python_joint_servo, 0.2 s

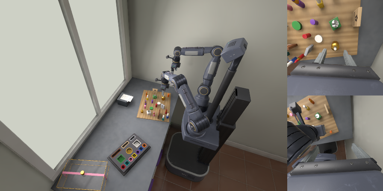R joints 6 0 12 99 -20 83 15, 369 -273 307, 0 0 -100, -11 -99 0, 110. L joints -44 62 4 71 -19 64 57, 425 -177 111, 0 0 -100, -2 -100 0, 56. Torso joints 500. Base. Camera 211 963 1169, 26 -67 -70, -93 -36 0
right.servo_j([0.111, 0.003, 0.210, 1.731, -0.352, 1.451, 0.256])
right.gripper.move(0.110)
left.servo_j([-0.771, 1.081, 0.073, 1.231, -0.338, 1.117, 0.991])
left.gripper.move(0.056)
torso.move(0.500)
base.move(0.000, 0.000, 0.000)

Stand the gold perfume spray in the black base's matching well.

left.servo_j([-0.773, 1.099, 0.066, 1.255, -0.348, 1.074, 0.996])
